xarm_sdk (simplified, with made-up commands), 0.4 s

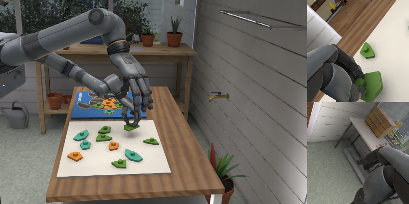R 740 -432 1229, 0 0 -100, 69 -72 0, 96, tips 17 -13 122, 29 106 123, 6 107 125, -18 107 121. L 635 180 877, 0 0 -100, -99 16 0, 11, tips 16 -32 123, 25 -61 125, 6 -59 124, -13 -42 57. Base. Camera 871 -1325 1560, -8 93 -35, 99 10 4
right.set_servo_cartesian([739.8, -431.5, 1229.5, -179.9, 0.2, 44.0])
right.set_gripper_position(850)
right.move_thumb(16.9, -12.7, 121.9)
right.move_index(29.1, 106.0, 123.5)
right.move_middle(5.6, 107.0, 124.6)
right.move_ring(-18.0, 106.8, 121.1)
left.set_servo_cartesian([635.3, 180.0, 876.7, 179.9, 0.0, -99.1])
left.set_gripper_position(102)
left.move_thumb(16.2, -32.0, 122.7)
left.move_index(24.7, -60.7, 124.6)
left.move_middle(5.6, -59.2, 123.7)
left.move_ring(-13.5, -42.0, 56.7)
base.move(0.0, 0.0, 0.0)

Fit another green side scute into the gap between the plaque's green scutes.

right.set_servo_cartesian([739.5, -431.0, 1229.9, -179.9, 0.2, 44.0])
right.move_index(29.1, 105.9, 123.5)
left.set_servo_cartesian([607.7, 265.2, 884.5, 180.3, 0.2, -106.3])
left.set_gripper_position(0)
left.move_thumb(18.6, -48.5, 117.3)
left.move_index(23.8, -50.7, 121.2)
left.move_middle(5.6, -53.2, 121.2)
left.move_ring(-13.2, -41.3, 57.1)
